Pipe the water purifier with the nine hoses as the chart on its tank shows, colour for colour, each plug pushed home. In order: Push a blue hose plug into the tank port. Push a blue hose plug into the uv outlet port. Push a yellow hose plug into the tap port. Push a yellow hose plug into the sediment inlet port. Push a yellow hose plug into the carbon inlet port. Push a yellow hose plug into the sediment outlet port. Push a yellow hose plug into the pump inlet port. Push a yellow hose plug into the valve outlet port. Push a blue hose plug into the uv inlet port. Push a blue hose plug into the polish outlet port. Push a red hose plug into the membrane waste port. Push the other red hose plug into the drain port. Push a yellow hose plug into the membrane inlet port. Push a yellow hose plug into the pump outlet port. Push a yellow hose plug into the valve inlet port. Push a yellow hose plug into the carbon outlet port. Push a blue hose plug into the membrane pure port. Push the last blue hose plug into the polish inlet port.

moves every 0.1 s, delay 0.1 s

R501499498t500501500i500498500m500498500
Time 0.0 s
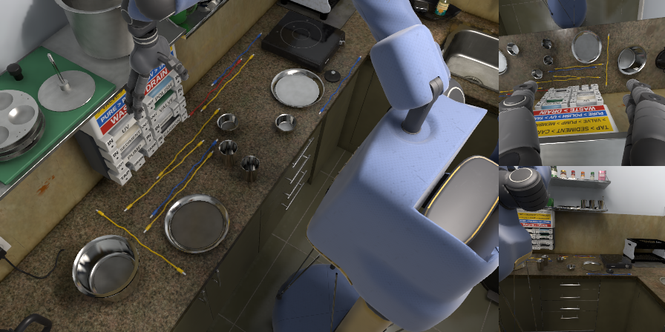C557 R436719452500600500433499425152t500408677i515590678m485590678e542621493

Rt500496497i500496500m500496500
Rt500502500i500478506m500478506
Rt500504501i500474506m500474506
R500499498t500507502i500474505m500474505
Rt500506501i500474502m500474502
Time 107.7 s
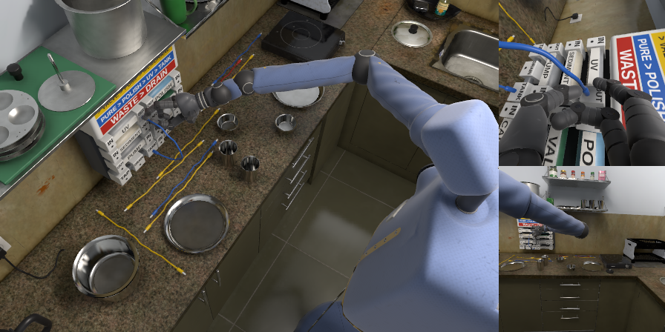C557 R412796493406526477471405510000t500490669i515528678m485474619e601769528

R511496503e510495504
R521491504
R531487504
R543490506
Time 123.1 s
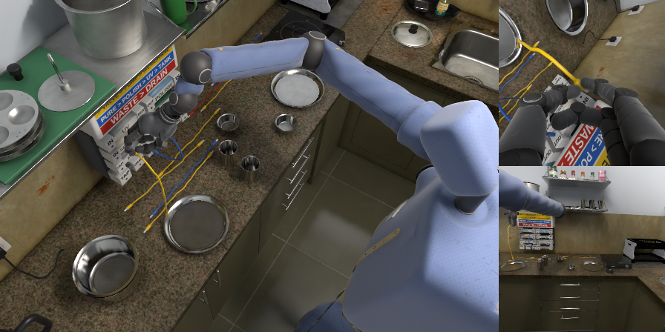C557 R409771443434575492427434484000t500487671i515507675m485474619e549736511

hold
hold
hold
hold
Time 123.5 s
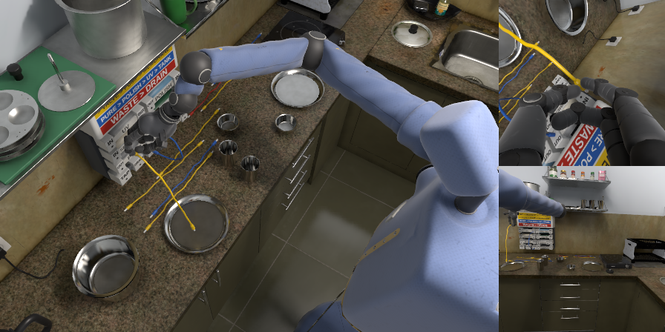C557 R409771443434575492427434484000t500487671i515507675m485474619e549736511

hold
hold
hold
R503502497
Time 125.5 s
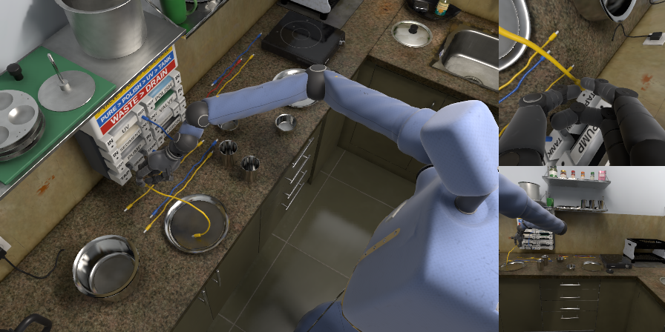C557 R402834452435575489427434481000t500487671i515507675m485474619e557770508

R486528510
R485517510
R486511509
R489504506
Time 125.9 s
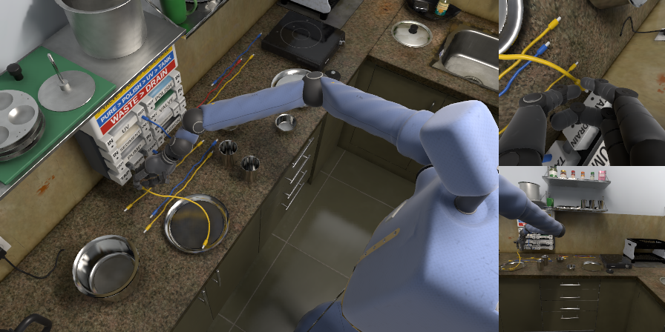C557 R396844456435575488427434480000t500487671i515507675m485474619e555774505

R493500503
hold
R499498500
R500498499
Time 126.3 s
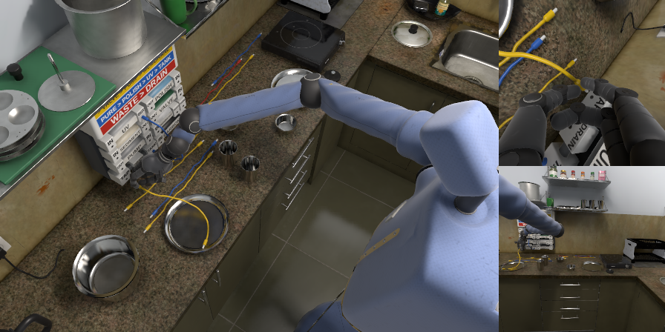C557 R394844458435575489428434480000t500487671i515507675m485474619e554774504

hold
hold
R499499499500501500500
R497499501500503500500
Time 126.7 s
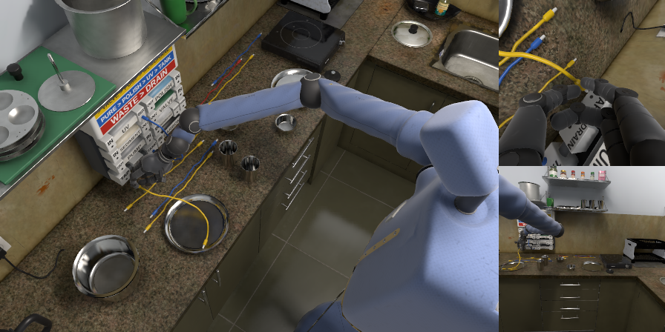C557 R394844458435575489427434481000t500487671i515507675m485474619e554774504

R493499503501505501500
R491499504501506502500
R491499503501505501500
R493498502500503501500
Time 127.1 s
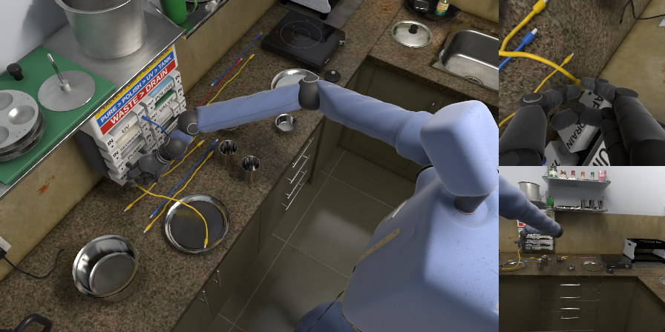C557 R391845460433574494427433485000t500487671i515507675m485474619e552775502

R495498501500502501500
R497500501
R498500500
R498500500
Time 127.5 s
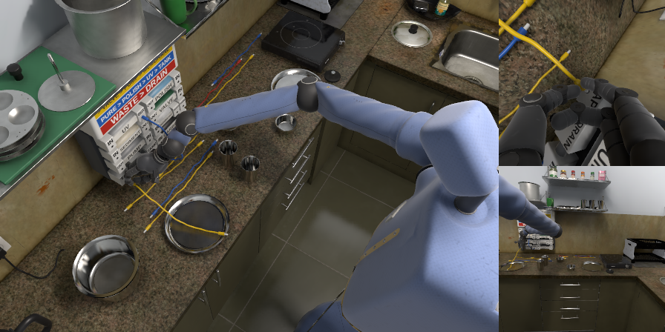C557 R389845461433574495427433487000t500487671i515507675m485474619e551775502

R498500500
hold
R499498499
hold
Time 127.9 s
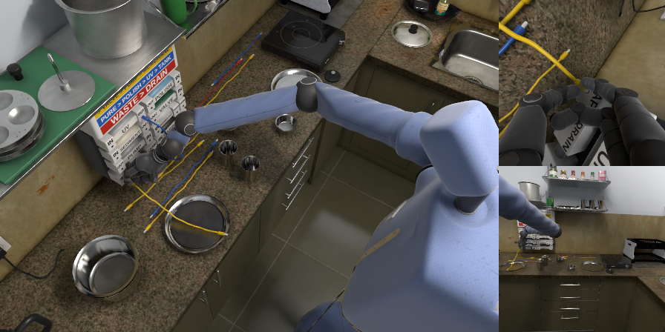C557 R388845461433574495427433487000t500487671i515507675m485474619e550775501

hold
hold
R500497499
R500496500
R500496501501500501500e499496501
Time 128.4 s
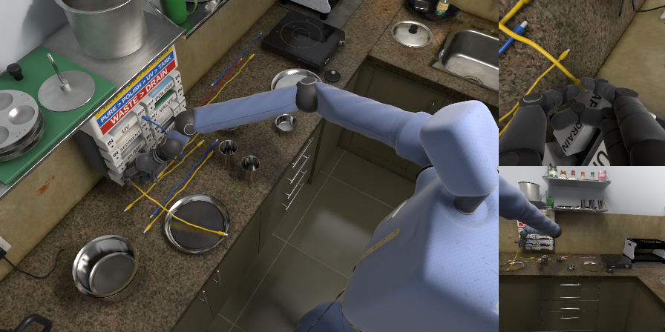C557 R388845461433574495427433487000t500486671i515506675m485474619e550775501

R500496501502501502500
R500496500502501503500
R500497500502502503500
R499498500504503506500
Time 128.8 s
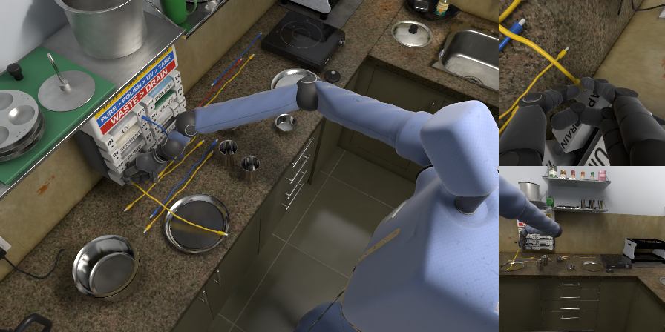C557 R388844462431572497429431486000t500486671i515506675m485474619e551775502

R498498501506504510500
R498498501505503508500
R497497503
R496498503
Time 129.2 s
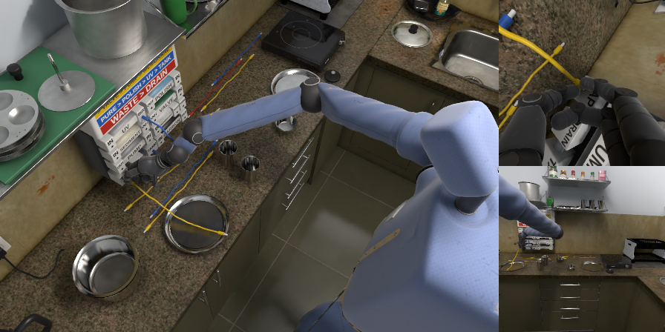C557 R387844462424565504435426484000t500485671i515505674m485474619e554777503

Rt500506498i500498499
Rt500512493i500497499
Rt500513493i500496499
Rt500515492i500493497
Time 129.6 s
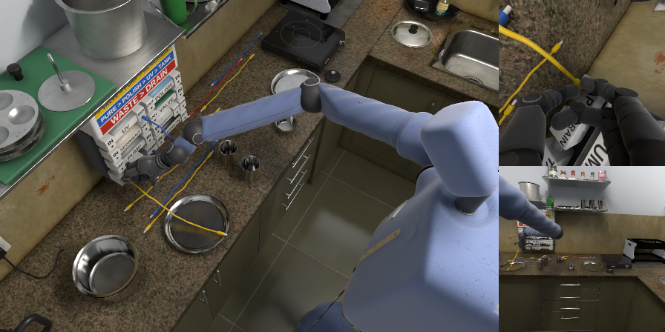C557 R387844463424565504435426484000t500486671i515507675m485474619e554777503

Rt500516492i500490496
Rt500516491i500486494
hold
R498498500
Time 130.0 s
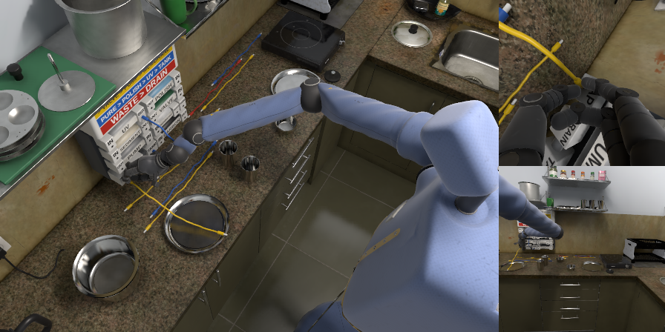C557 R387844463424565504435426484000t500487671i515508675m485474619e554777503

R497498500
hold
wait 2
Rt500491500i500512501
Rt500484501i500513501
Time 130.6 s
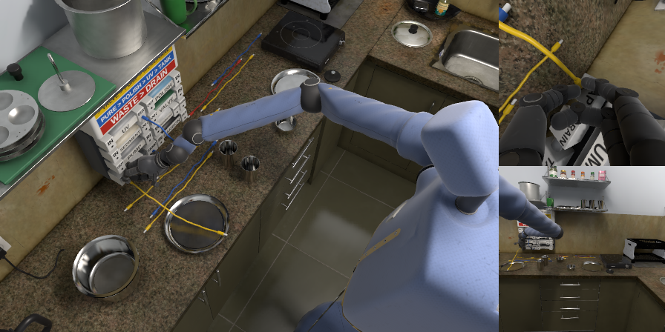C557 R387844463424565504435426484000t500487671i515508675m485474619e554777503

R498498500t500486498i500514501
Rt500495499i500518503
R500498499t500505499i500522505
Rt500507501i500524506
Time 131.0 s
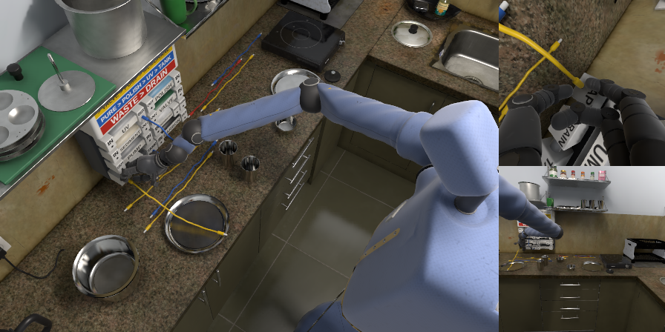C557 R386844463424565504435426484000t500474670i515517674m485474619e554777503

Rt500506501i500524505
Ri500523505
hold
hold
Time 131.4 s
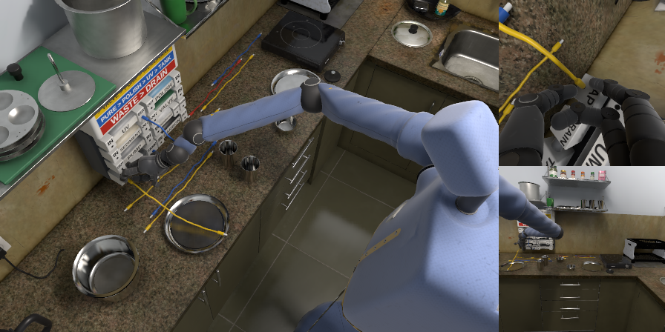C557 R387844463424565504435426483000t500481671i515522675m485474619e554778503

R500499498501499502500i500520505
R504500496501496503500i500519505
R508503493502493505500i500516504
R511504491503492506500i500508503
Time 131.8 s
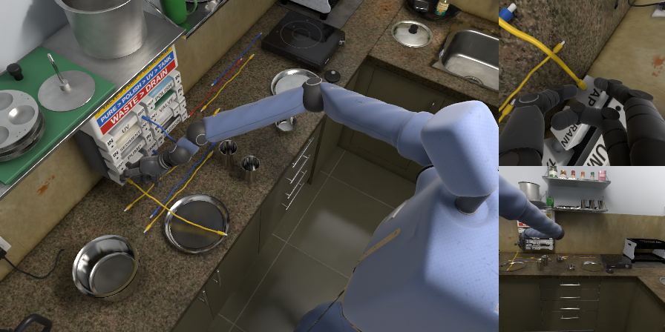C557 R388845462421562501439423478001t500481671i515536679m485474619e558778505

R512505491503493506500i500495501e514504508
R509502493502495505500i500488499
R504499495501497503500t500501499i500488498
Ri500492498
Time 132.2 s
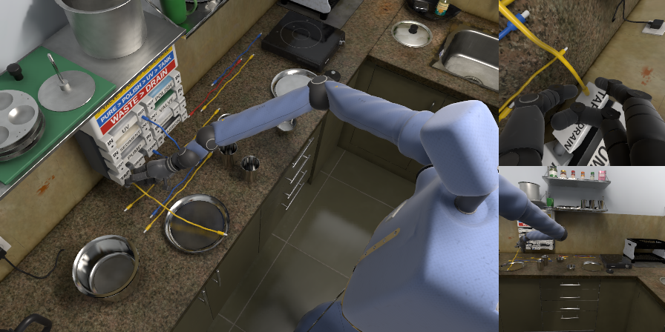C557 R392847459418557497446421471000t500481671i515528680m485474619e562780508

Rt500501499
Rt500501499
Rt500513499i500489500
Rt500515498i500478492
Ri500478491
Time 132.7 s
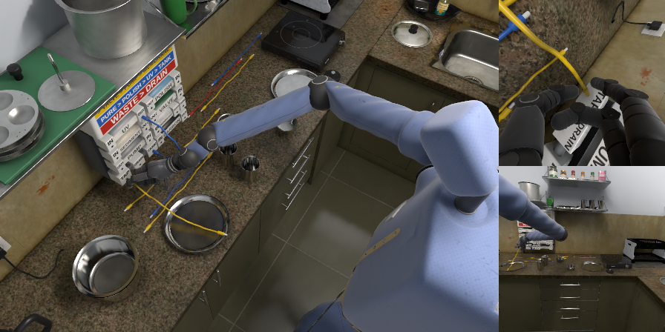C557 R392847459418557496447420471000t500489669i515519679m485474619e563780508

Rt500505500i500483492
Rt500504499
hold
hold
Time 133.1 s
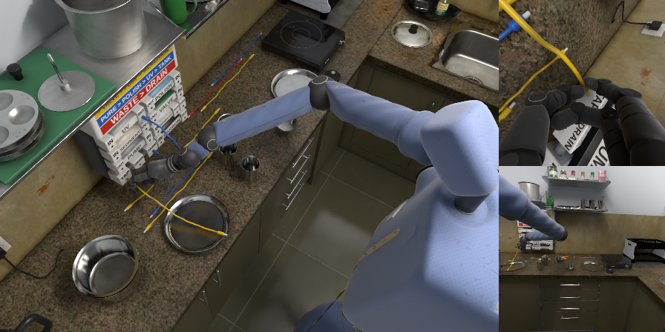C557 R392847459418557496447420471000t500494669i515512676m485474619e563780508

hold
hold
hold
R495499501
R490499504
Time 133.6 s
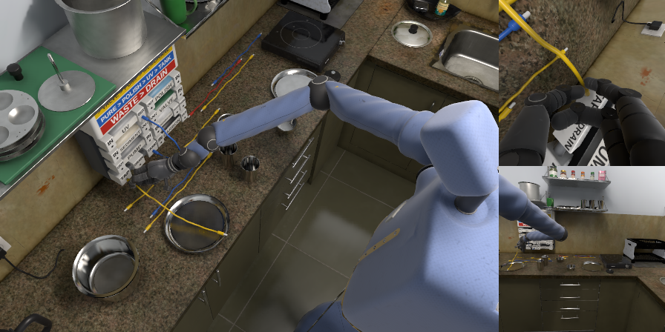C557 R392847459418557496447420471000t500494669i515512676m485474619e562780507

R488499506
R487498508t500510494
R486498509t500513492i500485493
R485498510t500516490i500479488
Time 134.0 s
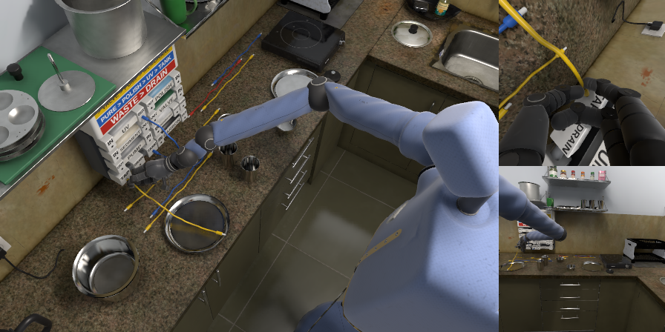C557 R389847460418557496447421471000t500493668i515509674m485474619e560780506

Rt500520489
R491498505t500524486
R496497502t500525485
R501497499t500525485
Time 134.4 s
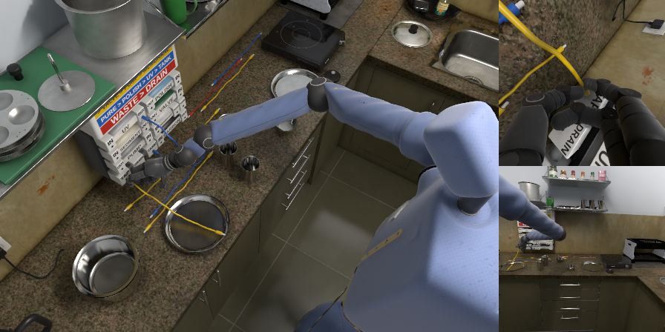C557 R389847461418557496447421471000t500494667i515509673m485474619e561780506

R502496497
R503495495t500503501
R501495496500500500500t500505499
Rt500507496e497498499
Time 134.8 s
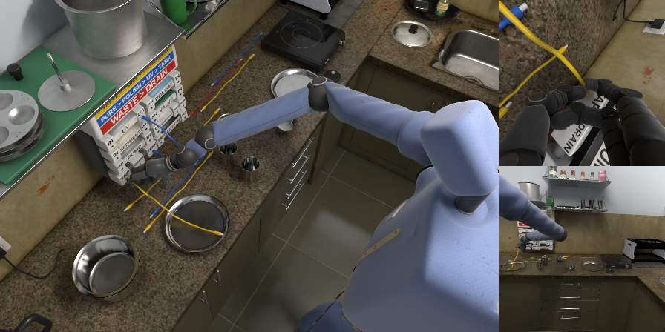C557 R390847460418557496446421471000t500496668i515510674m485474619e562780507

R500497497t500507496
R500498497t500510493
Rt500499499i500508504
Rt500497501i500518504
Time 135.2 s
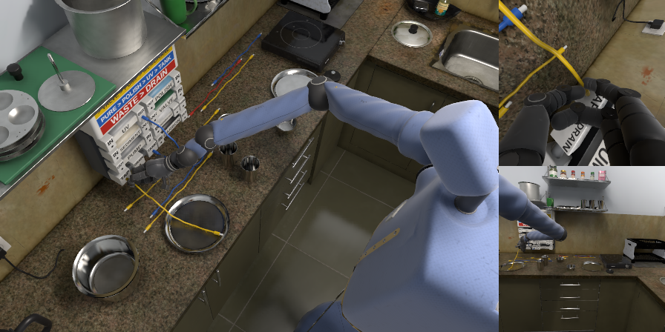C557 R390847460418557496446421471000t500494668i515509674m485474619e562780507

Rt500496501
Rt500497501i500514502
R501499498
Rt500499501
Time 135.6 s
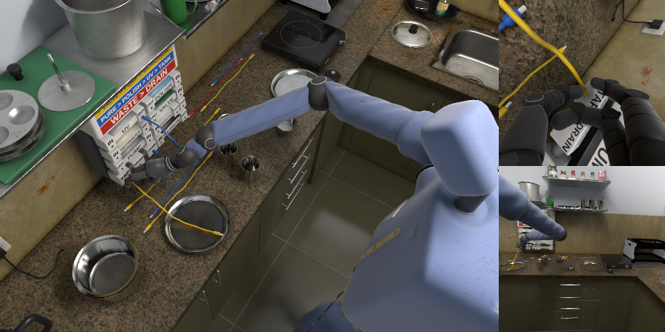C557 R390846460418557496446421471000t500491669i515527678m485474619e562780507

Ri500501500
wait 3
R504496500
R510492501
R519484500
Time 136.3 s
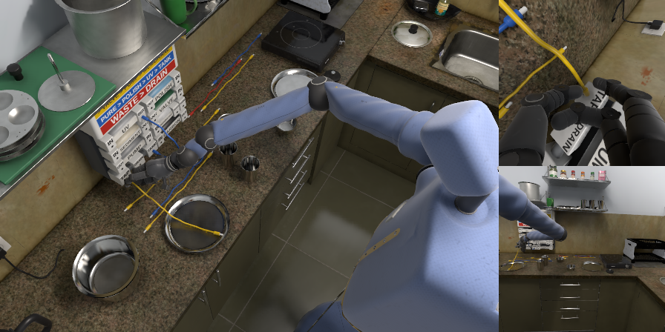C557 R391846460418557496446421471000t500490669i515528678m485474619e563779508

R526478498e519491516
R537476499e527489521
R546476501e536489524
R551478500502498499500e538488523
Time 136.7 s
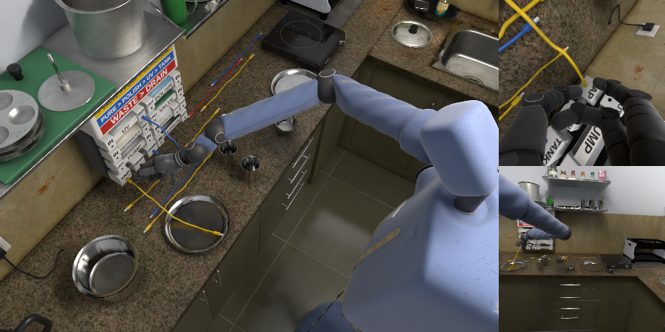C557 R404838461418557497446421471000t500490669i515528678m485474619e575775517

R551479495504495497500e533484521
R546488486508489493500e520479517
R540498477511483490500e505476511
R535503472513479488500e495474507
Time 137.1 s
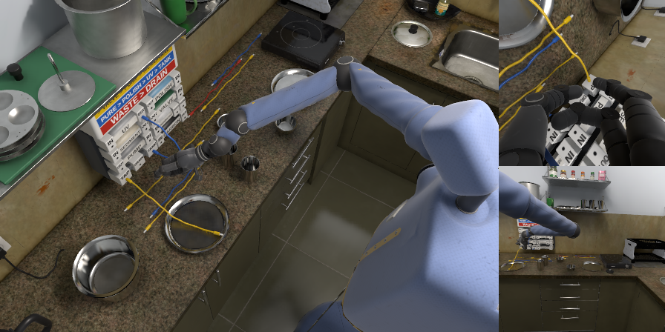C557 R424831457422562493446427459000t500490669i515528678m485474619e584767524

R532505471513477488500e490475504
R531506471512475489500e489476503
R529507472510475490500
R527508472509474490500
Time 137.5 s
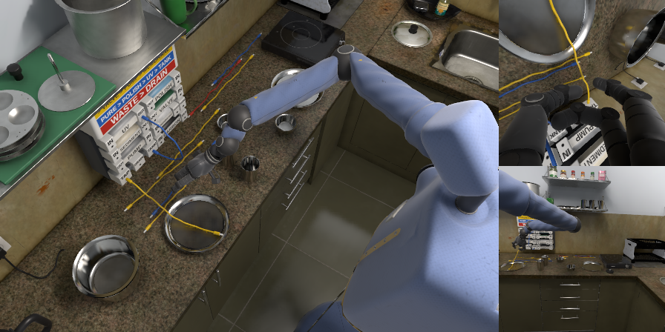C557 R438834446436574482455444431000t500490669i515528678m485474619e581758525

R524508474508473491500
R520508476507472492500
R517509478506472493500e480486494
R514508479504471494500e478485493
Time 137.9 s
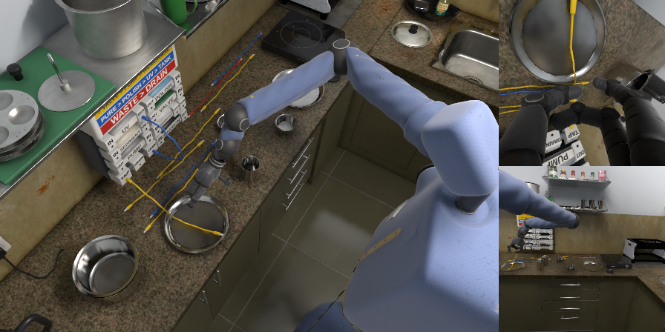C557 R448838435453583470480457412000t500490669i515529678m485474619e574752524

R512508481503471495500
R508508485502471496500
R505509486500471497500
R501509488498471498500
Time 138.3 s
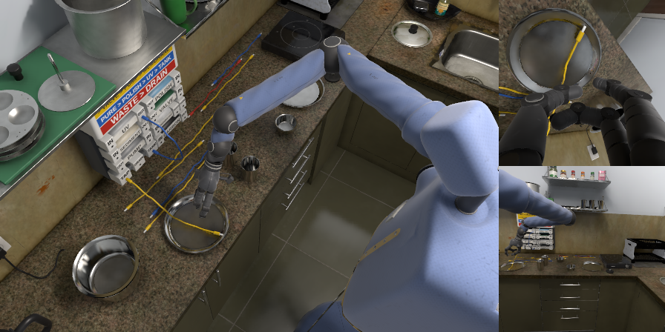C557 R453842428473587458515461409000t500490669i515529678m485474619e565748520

R500510489497471499500
R498511489496472500500e468494481
R498515489495474501500e469496480
R497518489494476501500
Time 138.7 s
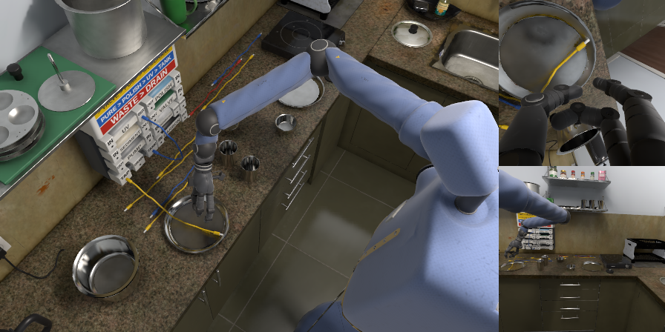C557 R453848424494584447550456425000t500490669i515529678m485474619e553746513

R498522489494479501500
R498523489495485501500
R499523490497491501500
R500517493
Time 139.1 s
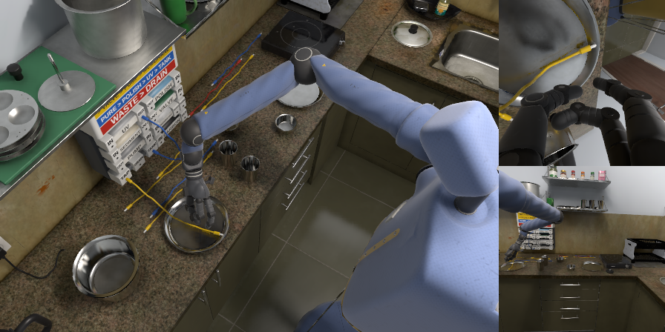C557 R452857419508579440568452445000t500490669i515529678m485474619e543749505

R500512496500499501500
R500505497
hold
hold
